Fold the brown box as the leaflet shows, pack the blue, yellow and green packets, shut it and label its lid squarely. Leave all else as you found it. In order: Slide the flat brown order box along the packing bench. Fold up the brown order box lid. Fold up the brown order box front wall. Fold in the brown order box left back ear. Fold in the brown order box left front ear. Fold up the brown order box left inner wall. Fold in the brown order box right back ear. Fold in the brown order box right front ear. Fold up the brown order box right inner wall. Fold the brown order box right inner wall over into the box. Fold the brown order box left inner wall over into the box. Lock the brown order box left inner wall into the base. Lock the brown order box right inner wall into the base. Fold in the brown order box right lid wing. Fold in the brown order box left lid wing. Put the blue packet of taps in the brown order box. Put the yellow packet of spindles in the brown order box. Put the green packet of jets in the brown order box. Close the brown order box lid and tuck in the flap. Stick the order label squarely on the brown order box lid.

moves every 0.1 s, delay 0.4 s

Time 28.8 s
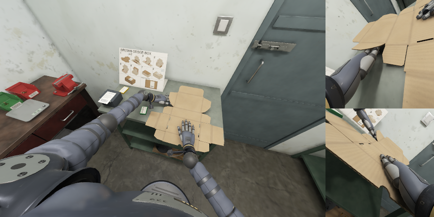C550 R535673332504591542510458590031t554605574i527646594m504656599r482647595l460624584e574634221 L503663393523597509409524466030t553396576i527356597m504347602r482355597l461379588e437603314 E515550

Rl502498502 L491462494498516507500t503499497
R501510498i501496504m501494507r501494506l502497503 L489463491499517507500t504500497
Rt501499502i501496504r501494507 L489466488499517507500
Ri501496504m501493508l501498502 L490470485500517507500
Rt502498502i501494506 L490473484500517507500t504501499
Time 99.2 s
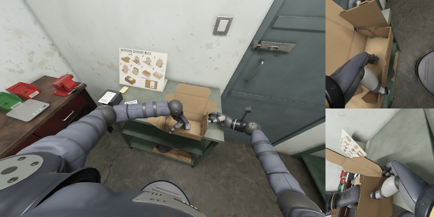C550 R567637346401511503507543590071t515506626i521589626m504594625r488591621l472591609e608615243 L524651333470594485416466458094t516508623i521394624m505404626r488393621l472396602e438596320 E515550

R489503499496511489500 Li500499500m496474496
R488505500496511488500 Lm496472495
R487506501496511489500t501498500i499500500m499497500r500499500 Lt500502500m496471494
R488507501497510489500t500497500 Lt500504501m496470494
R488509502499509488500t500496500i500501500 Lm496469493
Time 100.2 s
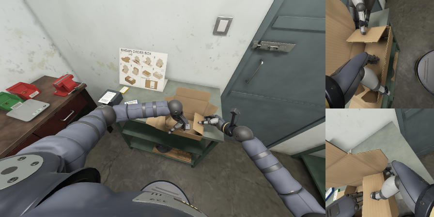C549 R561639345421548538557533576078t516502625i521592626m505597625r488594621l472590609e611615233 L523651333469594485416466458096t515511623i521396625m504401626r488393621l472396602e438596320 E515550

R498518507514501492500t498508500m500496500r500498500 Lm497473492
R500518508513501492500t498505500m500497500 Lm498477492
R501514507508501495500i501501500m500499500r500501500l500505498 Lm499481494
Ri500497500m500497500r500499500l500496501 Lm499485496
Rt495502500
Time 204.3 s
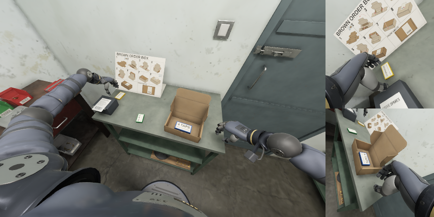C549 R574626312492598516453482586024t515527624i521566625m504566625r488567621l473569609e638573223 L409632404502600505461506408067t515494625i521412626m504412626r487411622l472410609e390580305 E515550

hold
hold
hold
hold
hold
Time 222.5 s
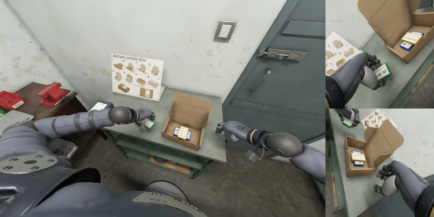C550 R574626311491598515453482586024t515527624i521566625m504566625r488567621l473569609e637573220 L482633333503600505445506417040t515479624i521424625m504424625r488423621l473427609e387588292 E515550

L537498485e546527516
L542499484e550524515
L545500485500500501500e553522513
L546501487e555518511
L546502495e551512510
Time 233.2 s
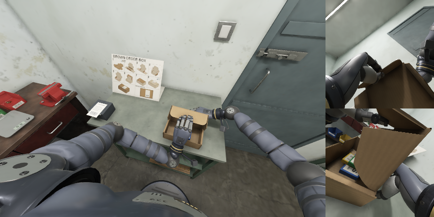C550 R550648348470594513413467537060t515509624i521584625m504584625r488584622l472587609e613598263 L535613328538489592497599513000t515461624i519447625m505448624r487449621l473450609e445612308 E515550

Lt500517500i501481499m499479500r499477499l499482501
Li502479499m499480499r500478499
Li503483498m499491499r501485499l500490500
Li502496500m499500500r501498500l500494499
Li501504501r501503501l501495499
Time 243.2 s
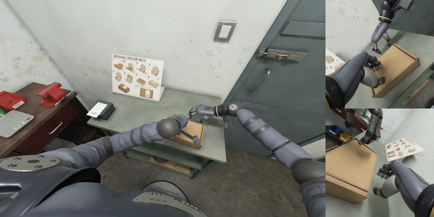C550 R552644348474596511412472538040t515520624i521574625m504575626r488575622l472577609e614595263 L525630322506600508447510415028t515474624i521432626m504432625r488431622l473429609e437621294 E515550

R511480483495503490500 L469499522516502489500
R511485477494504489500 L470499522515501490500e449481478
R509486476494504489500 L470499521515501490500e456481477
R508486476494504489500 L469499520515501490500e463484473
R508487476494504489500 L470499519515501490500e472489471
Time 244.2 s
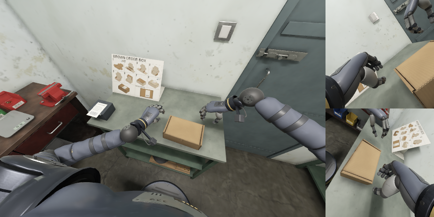C550 R564622332509600495414510550040t515520624i521574625m504575626r488575622l472577609e627575260 L494628345538575555458566438028t515474624i521432626m504431625r488431622l473429609e391608271 E515550

L449497491500493500500e479475463
L449498492500492500500e484477461
L449498493500492500500
L450498494500493500500
L451497496500494500500
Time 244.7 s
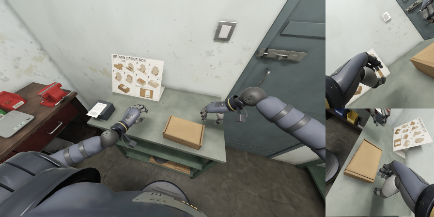C550 R564622331509599495414511550040t515520624i521574625m504575626r488575622l472577609e627575260 L468626343534571562466571438028t515474624i521432626m504431625r488431622l473429609e379598251 E515550

L451497499500495500500
L450497501500496500500
L448497502500496500500
L447497502
L448498502500497500500e519515482
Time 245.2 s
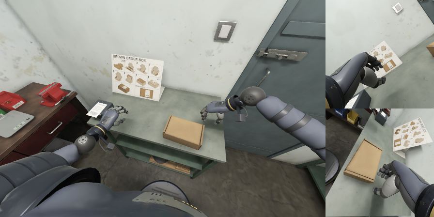C550 R564622331509599495414510550040t515520624i521574625m504575626r488575622l472577609e627575260 L441625340527571565473571435028t515474624i521432626m504431625r488431622l473429609e379592228 E515550

L448497503500497500500e515514490
L449497503500497500500e509509497
L451497503500497500500
L452497503500497500500
L450497503501497501500
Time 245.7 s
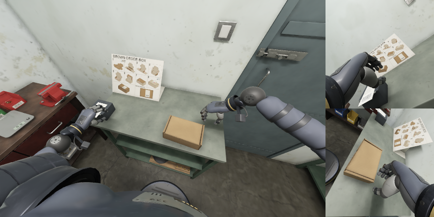C550 R564622331509599495414510550040t515520624i521574625m504575626r488575622l472577609e627575260 L413623341524571566477570433028t515474624i521432626m504431625r488431622l473429609e389598216 E515550

L449497503500497501500
L449497502500497500500
L462498502
L483499501500499500500
hold
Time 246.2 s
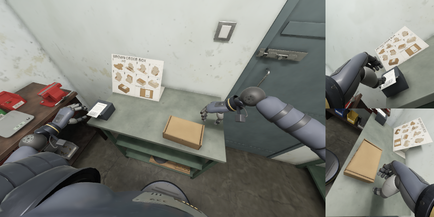C550 R564622331509599495414510550040t515520624i521574625m504575626r488575622l472577609e627575260 L385622343520571568480571432028t515474624i521432626m504431625r488431622l473429609e388600219 E515550

hold
hold
hold
R500500501 L500500501
R500500502 L500500502 B498500500
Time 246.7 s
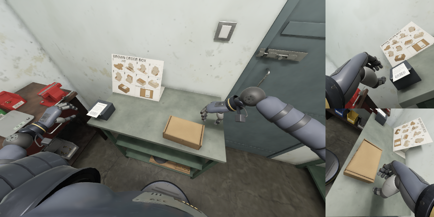C550 R564622331509599495414510550040t515520624i521574625m504575626r488575622l472577609e627575260 L375621343519571568481571432028t515474624i521432626m504431625r488431622l473429609e387600221 E515550

R501500504 L501500504 B495500500
R502499506 L502500506 B493500500
R502499507 L502499507 B492500500
R502500509 L502499509 B490500500
R503500511 L503500512 B488500500
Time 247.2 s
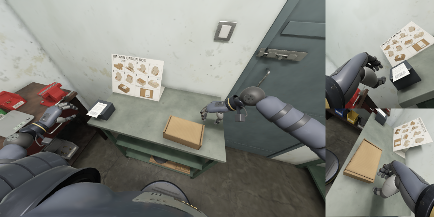C550 R564622332509599494414511550040t515520624i521574625m504575626r488575622l472577609e627575260 L376621344519571568481571432028t515474624i521432626m504431625r488431622l473429609e386600221 E515550

R504500513e496496509 L504500513 B487500500
R504500513 L504499513 B486500500
R504500514 L504500514 B485500500
R504500514 L504500515e498503513 B484500500
R504499515 L504500515 B484500500
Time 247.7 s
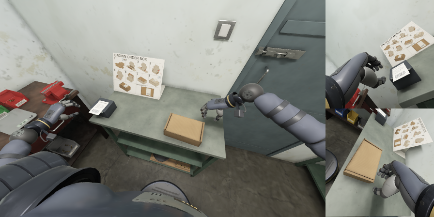C550 R566622338509599494414511550040t515520624i521574625m504575626r488575622l472577609e625575264 L377621350519571568481571432028t515474624i521432626m504431625r488431622l473429609e385600226 E515550

R504500515 L504500514 B484500500
R504500515 L504499514 B484500500
R503500514 L504500514 B485500500
R504499513 L503500513 B486500500
R503500512 L503500512 B487500500
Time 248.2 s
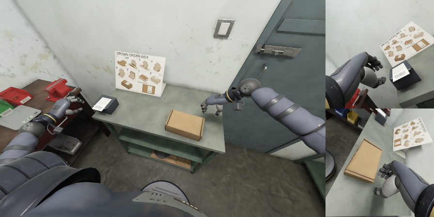C550 R568622346509599494414511550040t515520624i521574625m504575626r488575622l472577609e622574269 L379621358519571568481571432028t515474624i521432626m504431625r488431622l473429609e383600233 E515550

R503500511 L503500511 B489500500
R502500509 L503500509 B490500500
R503500508 L502500508 B492500500
R502500506 L502500506 B494500500
R501500504 L501499504 B496500500
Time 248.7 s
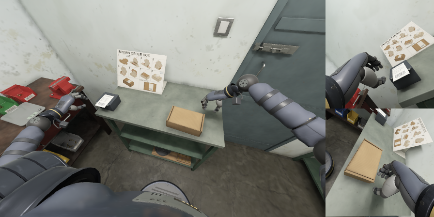C550 R569622353509599495414511550040t515520624i521574625m504575626r488575622l472577609e618574273 L381621364519571568481571432028t515474624i521432626m504431625r488431622l473429609e381600239 E515550

hold
hold
hold
L505510496506501498500
L510521493513501496500
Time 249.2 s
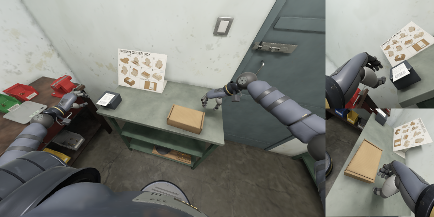C550 R570622355509599495414510550040t515520624i521574625m504575626r488575622l472577609e616574275 L382621367519571568481571432028t515474624i521432626m504431625r488431622l473429609e381599242 E515550

L513527494515501496500
L513526499514501496500
L514527505513501496500
L514527510512501496500
L512520514509500497500
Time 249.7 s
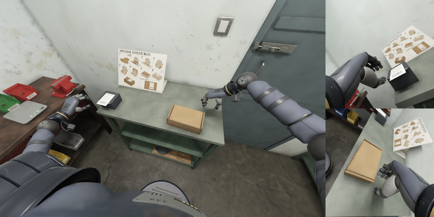C550 R570622355509599495414511550040t515520624i521574625m504575626r488575622l472577609e617574275 L385628366522559577483581443028t515474624i521432626m504431625r488431622l473429609e394615242 E515550

L509512517505500499500
L508507519
L506504519500500500500
L503501512
L501500504
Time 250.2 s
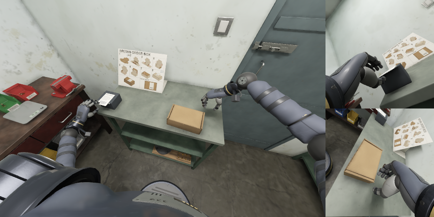C550 R570622355509599495414511550040t515520624i521574625m504575626r488575622l472577609e616574275 L392639372526542587488591460028t515474624i521432626m504431625r488431622l473429609e410626254 E515550

hold
hold
hold
Lt500495500i500505500m500504500r500504500l500504500
Li500506500m500505500r500505500l500505500
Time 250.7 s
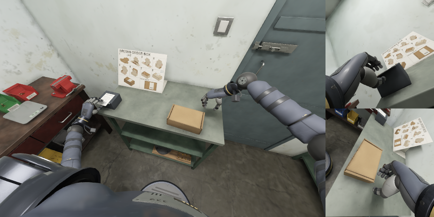C550 R570622355509599495414511550040t515520624i521574625m504575626r488575622l472577609e616574275 L394640377526542587488591460028t515474624i521432626m504431625r488431622l473429609e411626259 E515550

Lt500495500i500506500r500505500
Lt500495500i500506500m500505500r500505500l500504500
Lt500496500i500506500m500505500r500505500l500504500
Lt500495500i500506500m500505500r500505500l500504500
Lt500495500i500507500m500505500r500505500l500504500
Lt500495500i500507500m500505500r500505500l500504500
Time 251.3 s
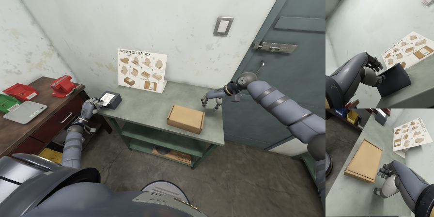C550 R570622355509599495414511550040t515520624i521574625m504575626r488575622l472577609e616574275 L394640377526542587488591460017t515469624i521438626m504436625r488436622l473433609e411626259 E515550

Lt500495500m500505500r500505500l500504500
Lt500495500m500505500r500505500l500504500
Lt500498500i500505499m500501500r500506500l500506500
Lt501493497i499508497m500501499r500507500l500510500
Lt502486494i499511496m500502498
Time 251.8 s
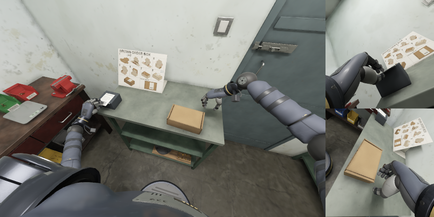C550 R570622355509599495414510550040t515520624i521574625m504575626r488575622l472577609e616574275 L394640377526542587488591460002t515463625i521446627m504444625r488444622l473440609e411626259 E515550

Lt502481492i498513495m500503498r500503499l500505500
Lr501504498
hold
L500499500t502483494
L500488501
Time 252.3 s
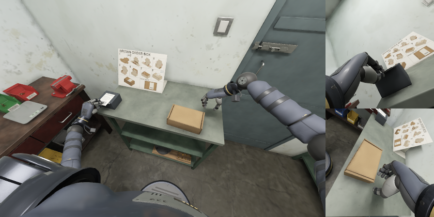C550 R570622355509599495414510550040t515520624i521574625m504575626r488575622l472577609e616574275 L393639377526542587488591460000t515461624i522448626m504447624r487450623l473451609e411626259 E515550

L500476503e494498495
L500470503e492497494
L499470501e490495493
L499471497t502486494m501504498e489494491
L499472495
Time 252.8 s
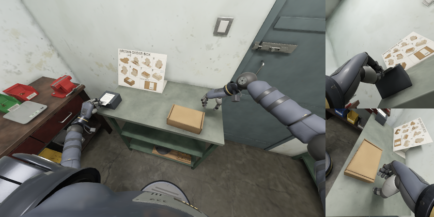C550 R570622355509599495414511550040t515520624i521574625m504575626r488575622l472577609e616574275 L394636377526542587488591460000t515459624i520449626m504448624r488452622l473451609e410625258 E515550

R500500500 L498473492
L497475489
L497483492
hold
hold
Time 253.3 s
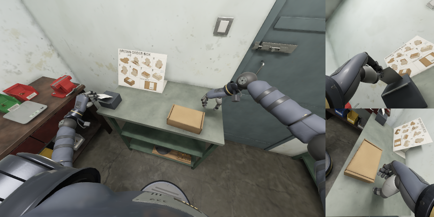C550 R570622355509599495414510550040t515520624i521574625m504575626r488575622l472577609e616574275 L393621377526543587488591459000t514459624i520449626m504446624r488454621l473451609e404622253 E515550

hold
L521500504500506500500
R501500499 L541499507500511500500
R501501499 L548499508500513500500
L546500507500513500500
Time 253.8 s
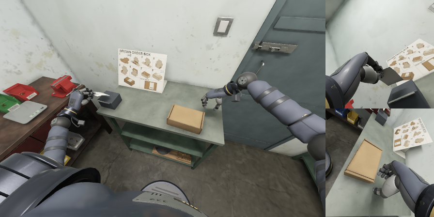C550 R570622355509599495414511550040t515520624i521574625m504575626r488575622l472577609e616574275 L392615374526542587488591459000t514459623i520449626m505446624r488454621l473451609e401621250 E515550

L547500504500511500500t503487495m500505498e507504509
L549500501500508500500
L550499498500505500500
L549499495500503500500
L549500493500502500500
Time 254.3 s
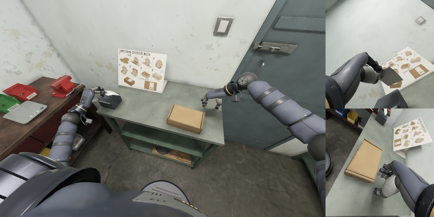C550 R570622355509599495414510550040t515520624i521574625m504575626r488575622l472577609e616574275 L414615377543542580480591463000t514459623i520449626m505446624r488454621l473451609e402621255 E515550

L550500494500502500500
L550500494500502499500
L549500494500502499500e514507501
L549499494500502500500e514507502
L550499493500502500500e512506504
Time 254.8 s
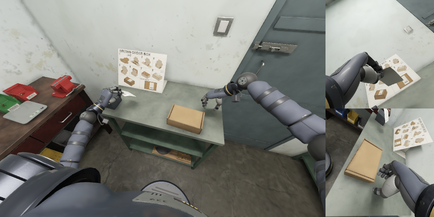C550 R570622355509599495414511550040t515520624i521574625m504575626r488575622l472577609e617574275 L441615376548543577477590464000t514459624i520449626m504447625r488454621l473451609e407624254 E515550

L549500492
L547501490500500500500
L548502485500497500500
L549502481500495500500
L547502480500494500500
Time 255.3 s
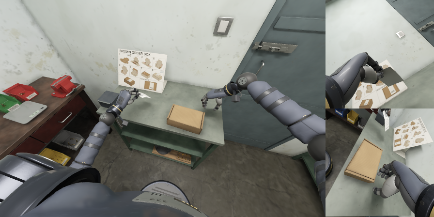C550 R570622355509599495414511550040t515520624i521574625m504575626r488575622l472577609e616574275 L468615373551542575477591465000t514459624i520449626m504447625r488454621l473451609e414628255 E515550

L545502480501493500500
L546503479500493500500e536511488
L548503479500493500500e531507493
L547503480500493500500e524504502
L545503480500493500500e519503509
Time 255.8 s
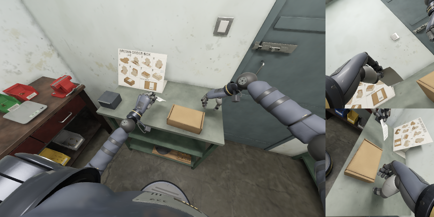C550 R570622355509599495414511550040t515520624i521574625m504575626r488575622l472577609e617574275 L493616364545542579479591463000t514459624i520449626m504447625r488454621l473451609e425632252 E515550

L546505481500495500500e517502517
L547508482500496500500e518501522
L545510484e518500525
L540512486e521500517
L530516489e519500506
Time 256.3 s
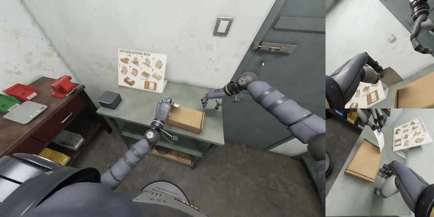C550 R570622355509599495414511550040t515520624i521574625m504575626r488575622l472577609e616574275 L518618354534542584485591461000t514459624i520449626m504447625r488454621l473451609e438635254 E515550

L520519490e513500500
L508520491e504500499
L500520492500500500500e497500498
L496521493i500511496m500505497e494500498
L497520493
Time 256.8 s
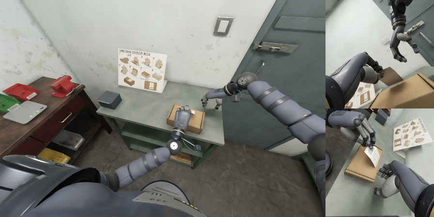C550 R570622355509599495414510550040t515520624i521574625m504575626r488575622l472577609e616574275 L539624346532542585486591460000t514459624i520449626m504447625r488454621l473451609e447635261 E515550

L498513495
Li498509496
hold
hold
R480509500 L500500501500499500500
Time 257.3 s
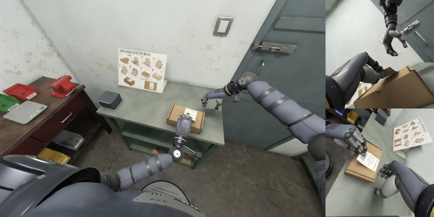C550 R570622355509599495414511550040t515520624i521574625m504575626r488575622l472577609e617574275 L539635342531542585486591461000t515459624i522450626m504447624r488454621l473451609e446635260 E515550

R462518500 L501500501
R456522499 L501499501500498500500
R462520499 L500499501
R474520498
R485519499
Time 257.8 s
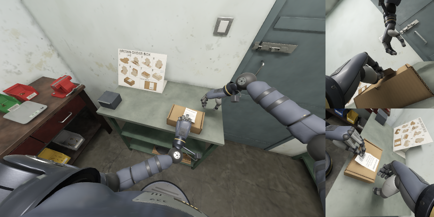C550 R565625355509599495414510550040t515520624i521574625m504575626r488575622l472577609e613577277 L539635342531542585486591461000t514460624i520451625m504447624r488454621l473451609e446635260 E515550

R494520499
R498519499
R500512499
hold
Ri499504501
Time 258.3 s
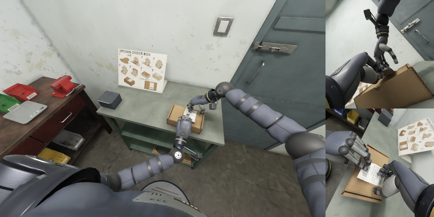C550 R550636354509599495414511550040t515520624i521574625m504575626r488575622l472577609e608583280 L539635342529542586487591460000t514460624i520451625m504447624r488454621l473451609e447635260 E515550

Ri499505501 Lm500502499
Ri499506502
hold
Ri500507502m501502500 L500501501
Ri500508502
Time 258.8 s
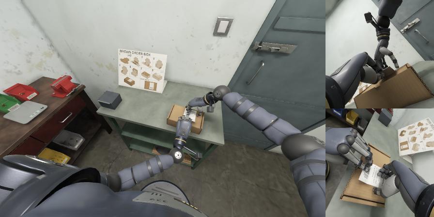C550 R549638355507600496414509550038t515520624i521571624m504573625r488575622l472577609e608584280 L539635343529542586487591460000t515461624i520451625m504449623r488454621l473451609e447635260 E515550

Ri500509502 L500500501
hold
Ri501510501m499499500 Lt503486495i500506498m500501500
Lt501494498i500502499
Ri501511501 Lt500501500i500499500m500499500r500499500
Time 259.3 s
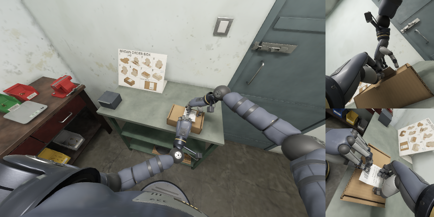C550 R549638355507600496414508550039t515519624i521571625m505575625r488575622l472577609e608584280 L539636343529542586487591460000t515461624i520451625m504449623r488454621l473451609e447635260 E515550

Lt500502500i499498501m500498500r500498500l500498500
Ri500511502 Lt500502500i500496501m500496500r500497500l500496500
Ri500512502 Lt500502499i500493501m500495500r500495500l500495500
Lt500509499i500485501m500489501r500484500l499483501
Ri500512501 Lt501514499i500483501m500486502l499482500
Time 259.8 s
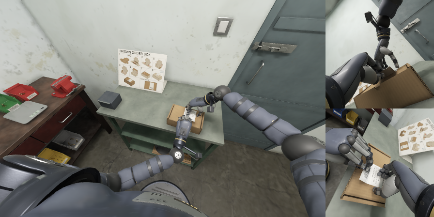C550 R550638355507600496414509550039t515519624i521572625m504574625r488575622l472577609e608584280 L539635343529542586487591460000t515464625i520452625m504449623r488453621l473451609e447635260 E515550

Ri500513501 Lt501513499i501487500l500487500
Lt501510499m500494501r500491501l501493499
Lt501509500i501498499
Lt501509500m500499500
Ri500514500 Ll500499500
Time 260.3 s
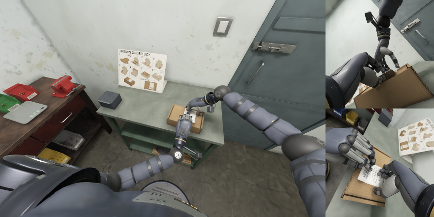C550 R550638355507600496414509550039t515519624i521573626m504574625r488575622l472577609e608584280 L539635343529541586487591461024t515474624i520435627m504435625r488438621l472433610e447635261 E515550

Lt500510501
hold
L500504499t500511501
L500503498
Ri501512501 L499502498t501510501
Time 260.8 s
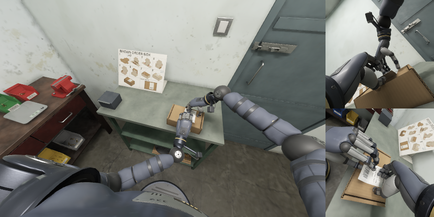C550 R550638355507600496414509550039t515519624i521573625m504574625r488575622l472577609e608584280 L539634343529541586487591461029t515475623i521431626m504431625r488431622l473429609e447635261 E515550

L499501497
Rm501501501 L499501497
L498500496t501505501
Ri500511502 L498500494t501503501
L497499492
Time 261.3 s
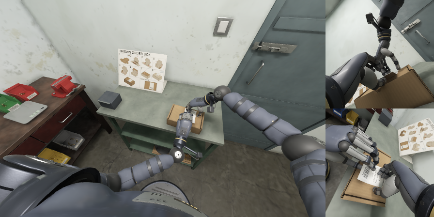C550 R550638355507600496414509550040t515519624i521576625m504574625r488575622l472577609e608584280 L539634343530541586487591461034t515481624i521431626m504431625r488431622l473428609e447635260 E515550

Ri499510502 L495499489t500501500
L494500488t500499500
Rm499500500 L496500490t499498500
Ri500510500 Lt499493499
R501510500i500509500 Lt499493499
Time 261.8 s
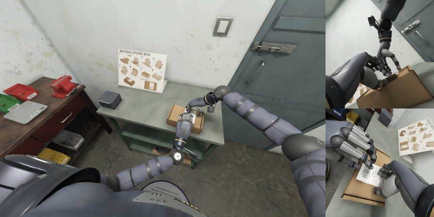C550 R550638355507600496414508550041t515519624i521576626m505575626r488575622l472577609e608584280 L538633340530542586487591461037t516483625i521431626m504431625r488431622l473428609e445635258 E515550

hold
Ri500509500
hold
Ri500509500 L500501502
L500502503
